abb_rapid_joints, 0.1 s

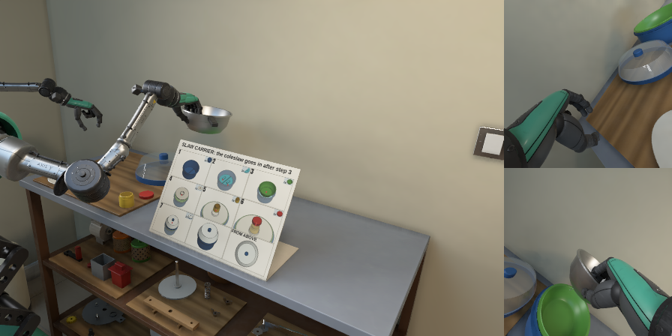R joints 53 63 -5 92 69 -68 -2, 597 -443 295, 44 6 -90, 89 12 44, 0, tips 15 44 123, 20 59 125, 4 54 124, -12 54 122, -27 57 109. L joints 111 51 -98 102 76 -45 31, 605 110 175, 20 -12 -97, -85 48 -23, 40, tips 15 -19 124, 23 -74 125, 7 -74 125, -10 -40 66, -21 -39 59. Torso joints 231. Base. Camera -395 -1322 617, 80 49 -35, 54 -84 5
T_ROB_R: MoveAbsJ [53.3,63.2,-5.0,92.4,69.0,-68.4,-1.6], vmax, fine, tool0;
T_ROB_R: g_MoveTo 0.0;
T_ROB_R: Set_thumb [15.4,44.3,123.0];
T_ROB_R: Set_index [20.0,59.2,124.7];
T_ROB_R: Set_middle [4.3,54.3,124.2];
T_ROB_R: Set_ring [-12.5,53.5,121.7];
T_ROB_R: Set_little [-27.3,57.0,109.0];
T_ROB_L: MoveAbsJ [111.4,51.0,-97.9,101.9,75.6,-44.6,30.8], vmax, fine, tool0;
T_ROB_L: g_MoveTo 39.8;
T_ROB_L: Set_thumb [15.2,-19.5,124.4];
T_ROB_L: Set_index [23.5,-74.0,125.4];
T_ROB_L: Set_middle [6.6,-74.5,125.2];
T_ROB_L: Set_ring [-9.9,-40.1,65.7];
T_ROB_L: Set_little [-21.0,-39.1,59.4];
Set_torso [230.8];
Set_base [0.0,0.0,0.0];

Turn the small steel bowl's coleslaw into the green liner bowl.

T_ROB_R: MoveAbsJ [56.2,63.2,-10.7,97.2,51.3,-70.8,18.4], vmax, fine, tool0;
T_ROB_R: Set_thumb [9.6,67.6,110.8];
T_ROB_R: Set_index [20.3,44.1,118.9];
T_ROB_R: Set_middle [4.4,49.3,122.0];
T_ROB_R: Set_ring [-12.4,52.6,121.3];
T_ROB_R: Set_little [-26.4,54.7,108.5];
T_ROB_L: MoveAbsJ [111.4,51.0,-97.9,101.9,75.6,-44.5,30.8], vmax, fine, tool0;
T_ROB_L: g_MoveTo 40.0;
T_ROB_L: Set_thumb [15.1,-18.6,124.5];
T_ROB_L: Set_index [23.5,-73.8,125.4];
T_ROB_L: Set_middle [6.7,-74.5,125.2];
T_ROB_L: Set_ring [-10.0,-40.2,65.7];
T_ROB_L: Set_little [-21.0,-39.1,58.8];
